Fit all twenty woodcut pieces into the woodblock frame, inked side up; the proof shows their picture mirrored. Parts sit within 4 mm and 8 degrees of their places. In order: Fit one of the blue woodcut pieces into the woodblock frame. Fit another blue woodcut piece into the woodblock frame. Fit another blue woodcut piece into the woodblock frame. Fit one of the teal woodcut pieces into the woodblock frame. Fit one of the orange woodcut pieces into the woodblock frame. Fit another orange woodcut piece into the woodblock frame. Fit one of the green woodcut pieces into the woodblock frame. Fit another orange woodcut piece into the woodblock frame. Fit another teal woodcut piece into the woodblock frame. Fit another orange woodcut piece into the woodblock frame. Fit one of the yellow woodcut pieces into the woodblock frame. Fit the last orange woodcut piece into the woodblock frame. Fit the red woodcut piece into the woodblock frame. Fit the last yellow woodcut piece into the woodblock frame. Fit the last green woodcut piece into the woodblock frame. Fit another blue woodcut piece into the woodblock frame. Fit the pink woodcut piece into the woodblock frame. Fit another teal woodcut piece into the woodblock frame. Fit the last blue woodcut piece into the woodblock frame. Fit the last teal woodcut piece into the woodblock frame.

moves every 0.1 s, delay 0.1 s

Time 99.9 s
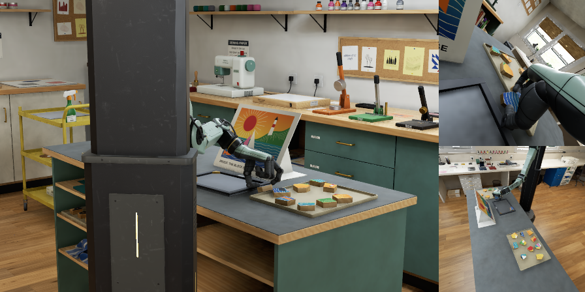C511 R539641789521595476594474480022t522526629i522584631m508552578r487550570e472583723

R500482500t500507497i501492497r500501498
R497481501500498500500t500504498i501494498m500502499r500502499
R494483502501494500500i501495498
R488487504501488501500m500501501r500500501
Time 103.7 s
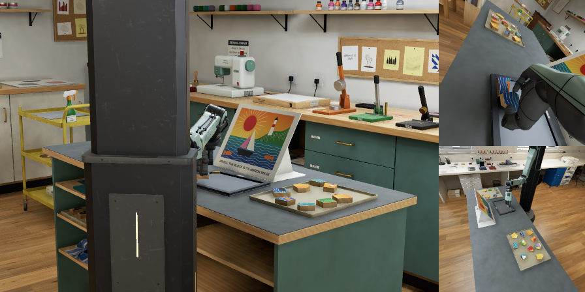C511 R481637815497600498478501598023t521527629i523585631m508554578r487551570e468591706

R500504499
R500505500
R500505500
R500504500
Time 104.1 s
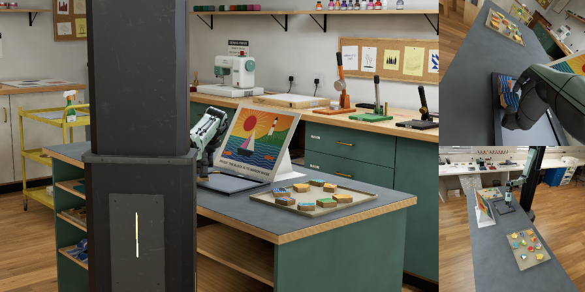C511 R481639815497600498478501598023t521527629i523585631m508554578r487551570e468591706

R499503500
R497503500
R496503499
R497502499
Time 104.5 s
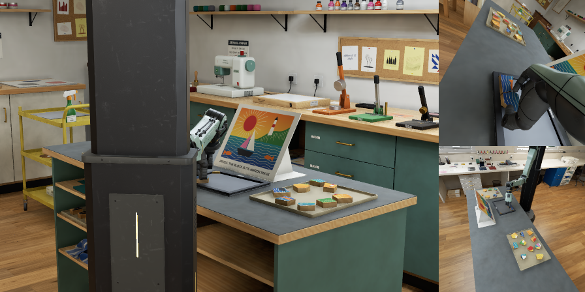C511 R481640815497600498478501598023t521527629i523585631m508554578r487551570e468592706

hold
hold
Rt500502499i501496499m500500501
Rt500501500i500499500m500500501
Rt500499500i500501500m500500499
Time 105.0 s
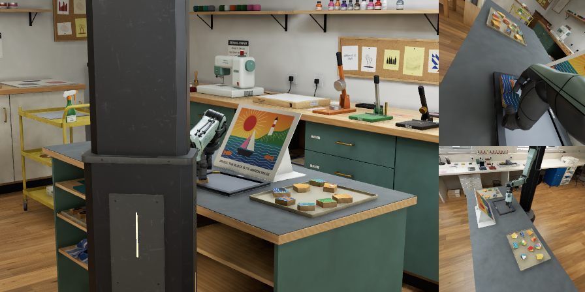C511 R480640814497600498478501598023t521527629i523585631m508554578r487551570e468592705

Rm500500499
Rt500498500i500502500
Rt500498500
Rt500497500i500504500
Ri499504500
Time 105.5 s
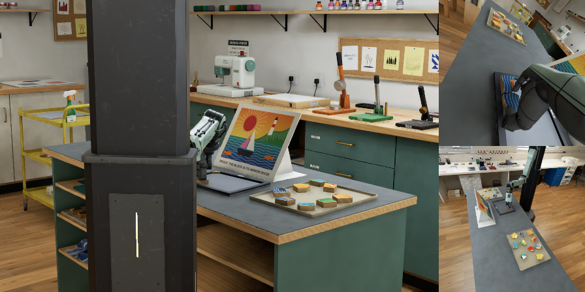C511 R480641814497600498478501598026t521525629i523586631m508554577r487551570e468592705

Ri499504500
Ri499503500
R500499500
R500496500
R500492500m500499503r500499502
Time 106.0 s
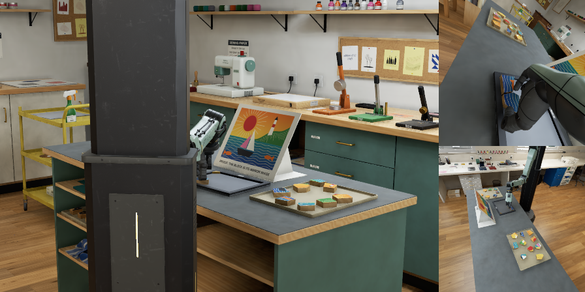C511 R480640814497600498478501598030t521523629i522591630m508554577r487551570e468592705

R500490501i500499500m500499507r500498506
R500490501t501501500i500498500m500500507r500499507
R500494500m500500507r500499506
Rm500500505r500500504
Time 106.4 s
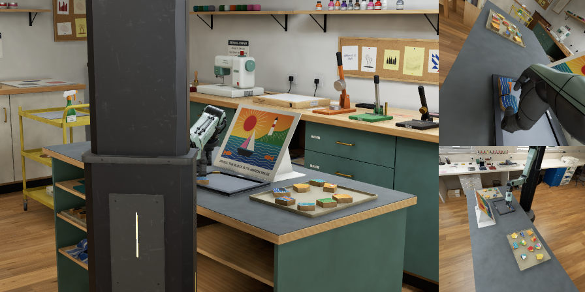C511 R480637814497600499478501598029t521523629i522590631m508553583r487549575e468592706

Rm500499504
Rr500500502
R501498500t500499500i500501500
R503491498500503501500m500500501
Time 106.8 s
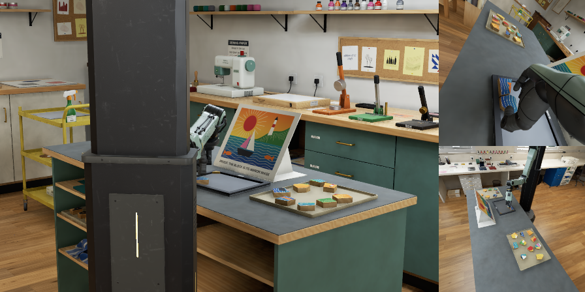C511 R480636814497600498478501598028t522524629i522589631m508552589r487549579e468591706

R506485495500506501500
R511485490500511500500
R516488485500517501500
R522493479500523502500
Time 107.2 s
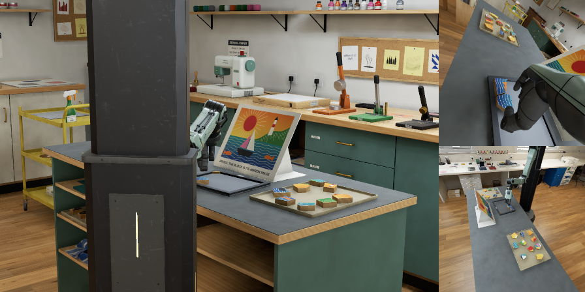C511 R483631812496600499488501599029t522523629i522590631m508552590r487549580e468592704

R526496476500528502500
R528499475500529501500
R528500475500530501500
R528500475500530501500
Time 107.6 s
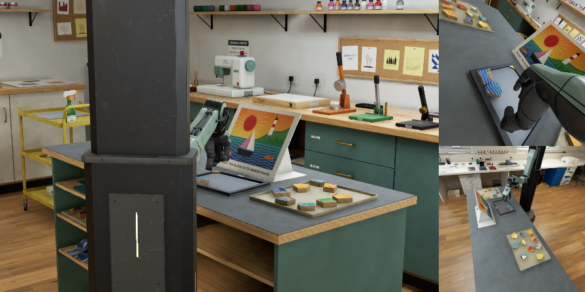C511 R494629802493600502527500596029t522523629i522590631m508552590r487549580e465595694

R528501474500530501500
R528501474501530501500
R528501474501529500500
R528500474500529500500
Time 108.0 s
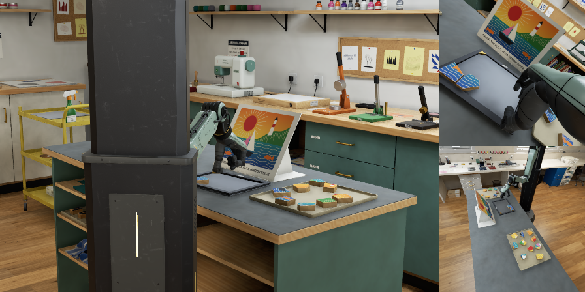C511 R506629792492599507567500574029t522523629i522590631m508552590r487549580e463597686

R528500475501530500500
R527501475501530500500
R527501475501530500500
R528500475501530500500
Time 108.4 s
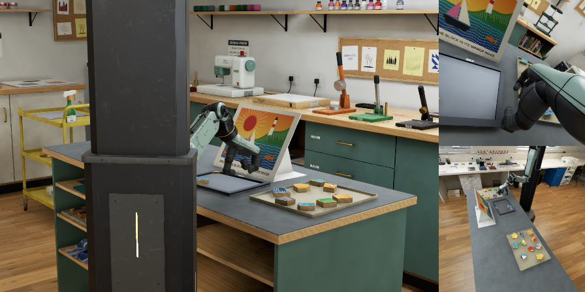C511 R519629781495599512593500537029t522523629i522590631m508552590r487549580e462597683

R528501475500530500500
R527501475500530500500
R527500475501530499500
R527500475501530499500
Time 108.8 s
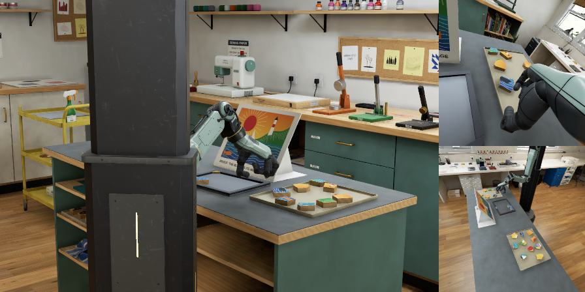C511 R531629770500599516600501492029t522523629i522590631m508552590r487549580e464597685

R527502475500530499500
R528504475500530499500
R526508477500528499500
R522512481500524499500
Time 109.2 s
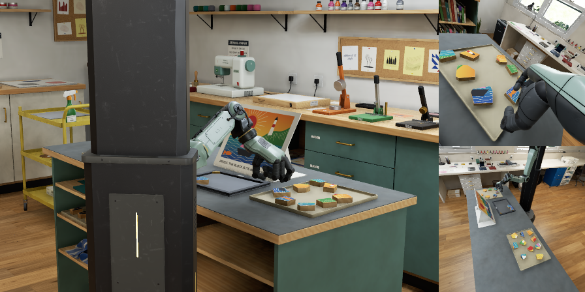C511 R544629758509598516586501449029t522523629i522590631m508552590r487549580e468596690

R517516484500519499500
R511515489500513499500
R506511494500507499500
R503505498500503500500
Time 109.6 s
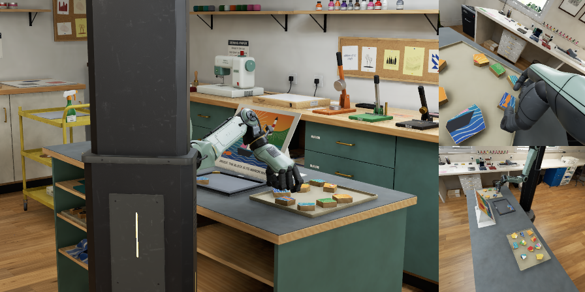C511 R552636751514598514567500426029t522523629i522590631m508552590r487549580e472594694

hold
R500500500499500500500
hold
hold
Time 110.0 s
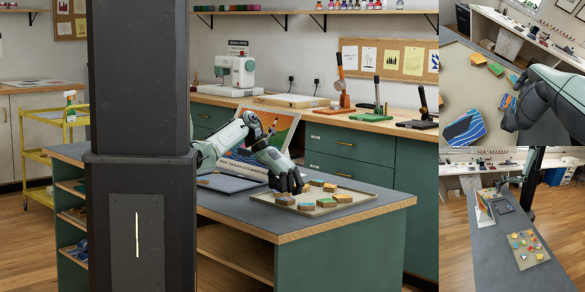C511 R553637751515598513565500424029t522523629i522590631m508552590r487549580e473594694

hold
hold
R499505500
R499510501
R499510501
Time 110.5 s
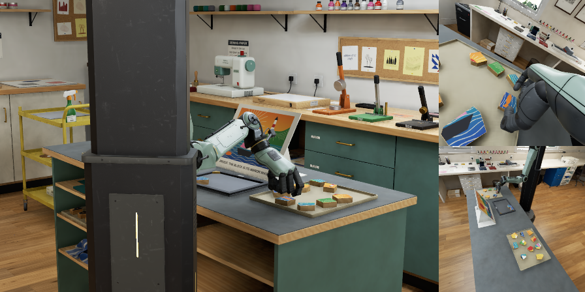C511 R553638751515598512565500424029t522523629i522590631m508552590r487549580e473594694

R500509500
R500507500
R500504500
hold
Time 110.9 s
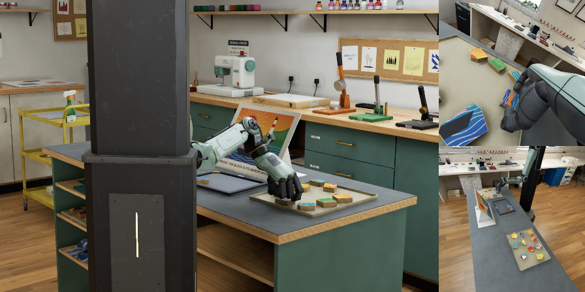C511 R553642751515598513565500424029t522523629i522590631m508552590r487549580e472594694

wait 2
R500500500t500503500i500497500
Rt501504500i501495500
hold
Rt501504500i501495500
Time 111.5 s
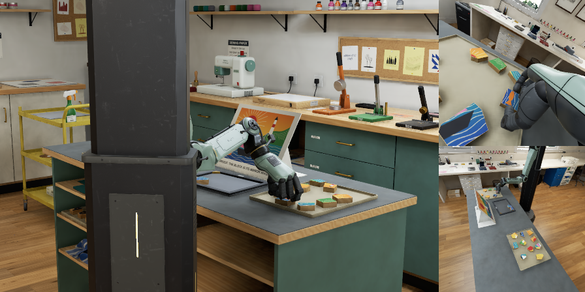C511 R553642751515598513565500424025t522526629i522586631m508552590r487549580e472594694

Rt500504500i500495500
Rt500501499i500498499
Rt500504498i500496498m500500497r500500497
Rt500507497i501493497m500499496r500500496
hold
Rt500508498i501492498m500500496r500500497
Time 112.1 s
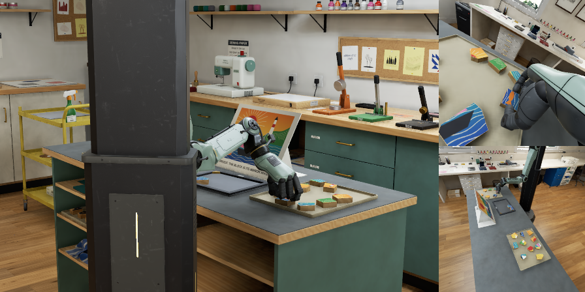C511 R553642751515598513565500424023t522526629i522585630m508552587r487549577e472594694

Rm500500496r500500497
Rm500500496r500500497
Rm500500496r500500497
R500498500m500500496r500501497
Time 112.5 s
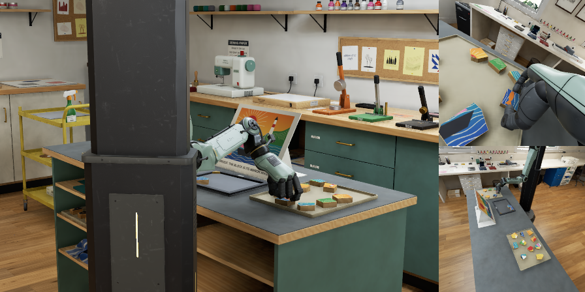C511 R553642751515598513565500424023t522526629i522585631m508552582r487549574e472594694

R500495500
R500490500m500501497r500501497
R500485500
R499482500500498500500
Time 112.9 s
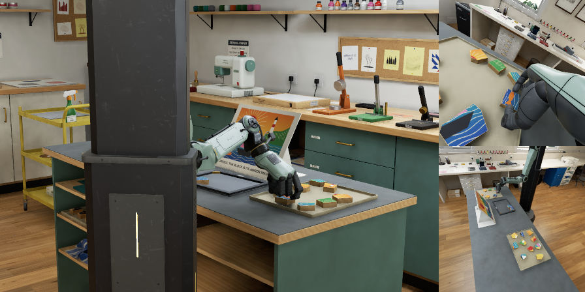C511 R553640751515598513565500424023t522526629i522585631m508552578r487550570e472594694

R498482502500496500500m500502498r500501498
R496484503500492500500
R494487505500486500500
R490491508500480500500
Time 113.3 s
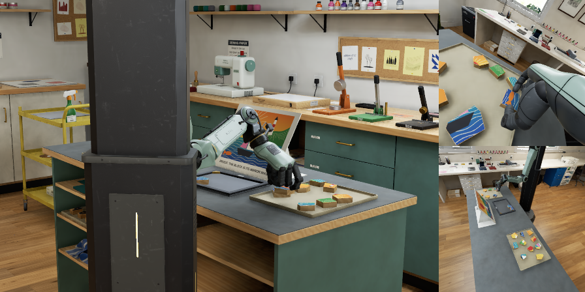C511 R552632752514598514570500429024t522526629i522585631m508554576r487551568e472595693

R487494510500474500500
R486497511501470500500
R486499512501469500500
R486500512500469500500
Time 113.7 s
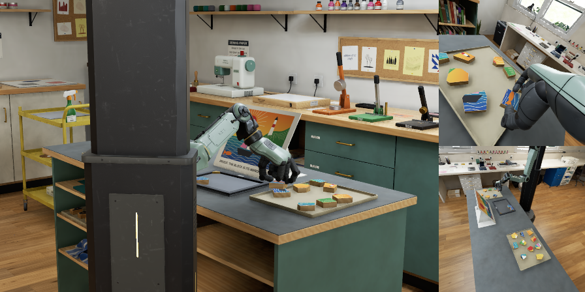C511 R546629756508598518592500460024t522526629i522585631m508555575r487551567e466597685

R486500512501469500500
R486500512501470500500
R487500512501470500500
R486500512501469500500
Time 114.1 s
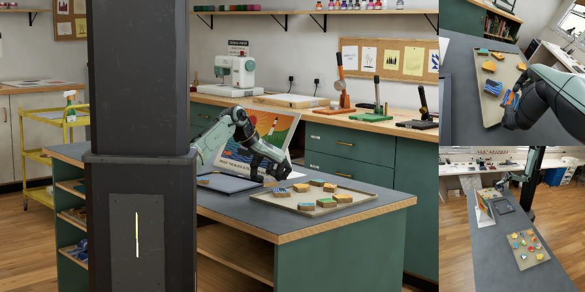C511 R539629762499598519600500506024t522526629i522585631m508555575r487551567e462598678

R486500512501469500500
R486501513501469500500
R486500513501469501500
R487500513501469501500
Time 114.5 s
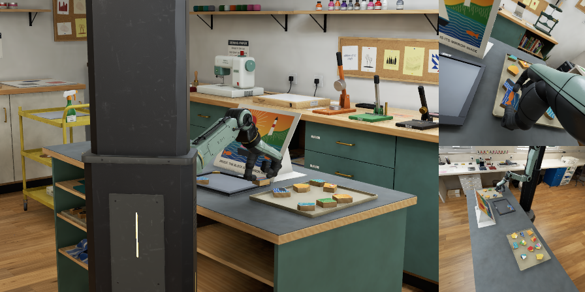C511 R533629767491598516586500551024t522526629i522585631m508555575r487551567e461598676

R487500513501470501500
R486500513500470501500
R486500513500469500500
R486500514501469501500
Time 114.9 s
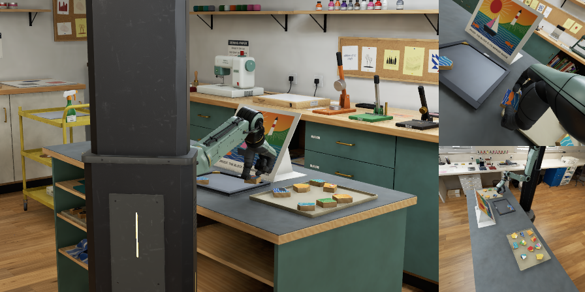C511 R526629772484598510554500584024t522526629i522585631m508555575r487551567e465597680

R485500514500469501500
R485500514500469501500
R485500514500469501500
R485500513500469501500
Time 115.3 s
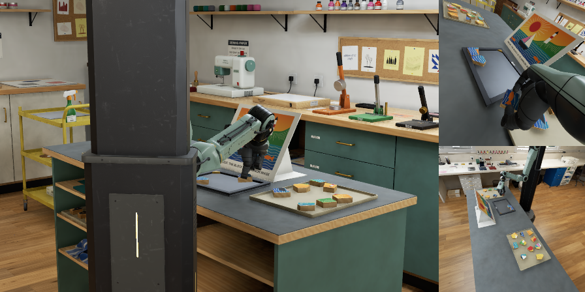C511 R519629778481598502509500600024t522526629i522585631m508555575r487551567e473595687

R485499513500469501500
R485501514500469501500
R485503514500469501500
R486507512499472501500
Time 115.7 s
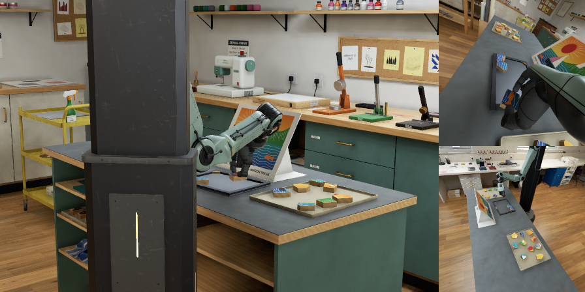C511 R513630783483598493463500593024t522526629i522585631m508555575r487551567e482591699

R488510510499478501500
R491511507500484501500
R494509504500489500500
R497506502500494500500
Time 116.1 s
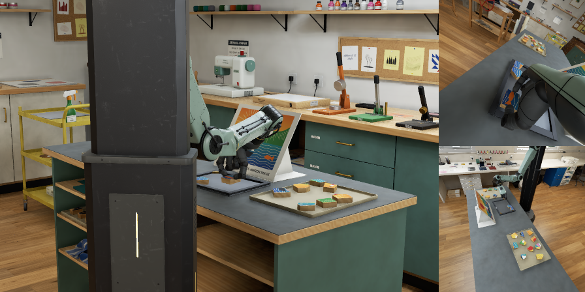C511 R507634788485598487433500574024t522526629i522585631m508555575r487551567e487586709

hold
hold
hold
R500500500
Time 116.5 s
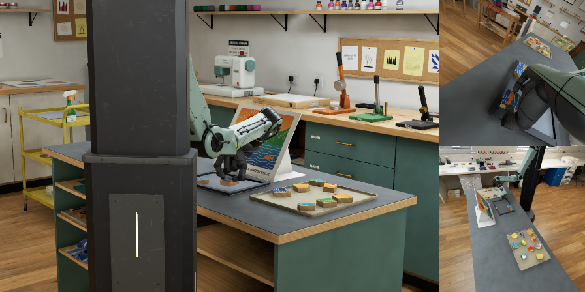C511 R507635788486598486429500570024t522526629i522585631m508555575r487551567e488585711

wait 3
R500501500500501501500
R501503501499501502500
R501504502498500502500
R501504501
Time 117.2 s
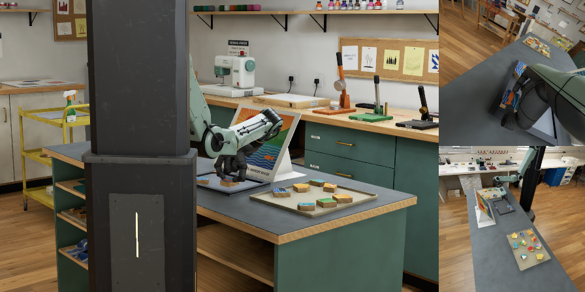C511 R507636788484598485430499571024t522526629i522585631m508555575r487551567e488585711

R500504500
R500504499
R500504500
R500505500
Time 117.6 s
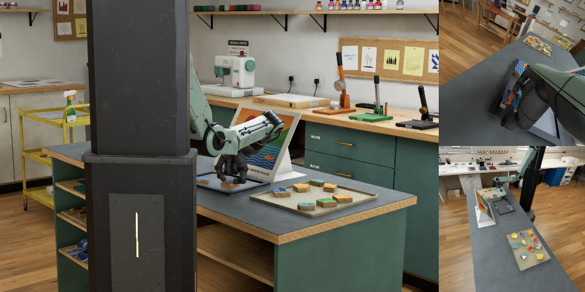C511 R507638788484597484429499571024t522526629i522585631m508555575r487551567e489584712

R500505500
R500504500
R499503499
R499503497
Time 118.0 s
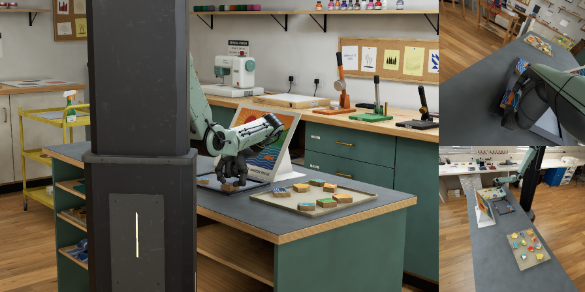C511 R507640789483597484429499571024t522526629i522585631m508555575r487551567e489584712

R500503496
R500502497
R500502499
hold
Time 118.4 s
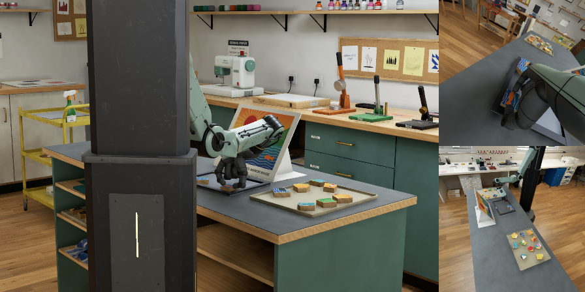C511 R507641787484597484429499571024t522526629i522585631m508555575r487551567e488585711

hold
Rt501506498i501494498r500501500
Rt500502499i500498499r500501500
Rt500499500i500501500r500499500
Rr500499500
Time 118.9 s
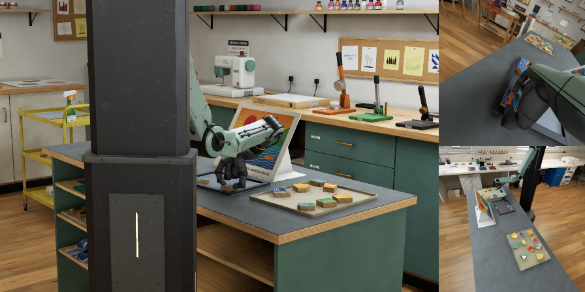C511 R507642787483597484429499571025t522526629i522585630m508555575r487551567e488585711

Rt500498500i500501500
Ri500502500
Rt499497500i499504500
hold
Rt500499500m500499506r500499505
Rm500499507r500499506
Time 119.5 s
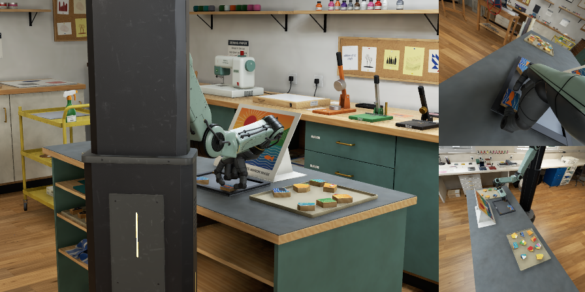C511 R507642787484597484429499571030t521522629i522589631m508554576r487551567e488585711

R500499500m500500507r500499506
R500496500m500500507r500499507
R500492500m500499506r500499506
R500490500m500499505r500499505
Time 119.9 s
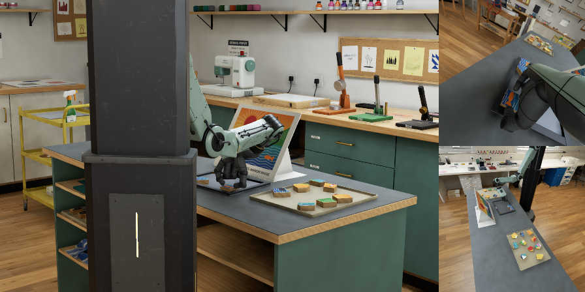C511 R507641787484597484429499571030t522523629i522590631m508553585r487549576e488585711

R500490500m500499503
R500494500
R500498500
hold
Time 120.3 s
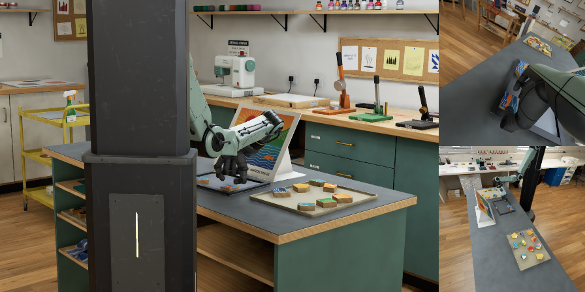C511 R507637787484597484429499571029t522523629i522590631m508552589r487548580e488585711

hold
R504491496500502500500t500501500i500499500
R509482491500504499500t500504500i500496500
R518482484501506499500
R526487476502508498500t500504500i500496500
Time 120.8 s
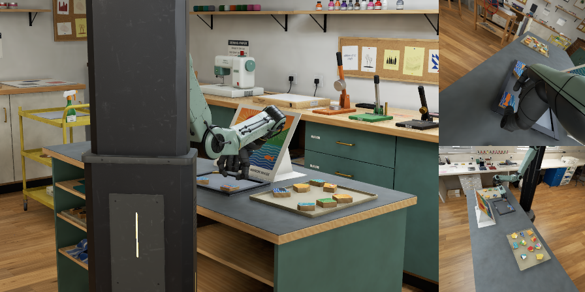C511 R510632785484598486432500574026t522525629i522587631m508552589r487548580e488585709

R537491467502512497500t500502499i500498499
R545495460502514496500t500500499i500499500
R548498457502515496500i500499500
R548500457502516495500t500502499i500496499m500500499r500500499
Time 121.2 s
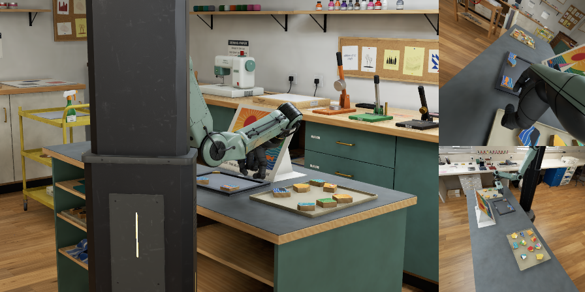C511 R527629770487599493447499585022t522527628i522585630m508552589r487548580e490589699

R548500457502516494500t500501500i500499500m500500501r500501500
R547501458501515494500t500501500i500499500m499500500
R548504458501515495500t500500501i500502501m500500501r500500501
R547508459500515495500
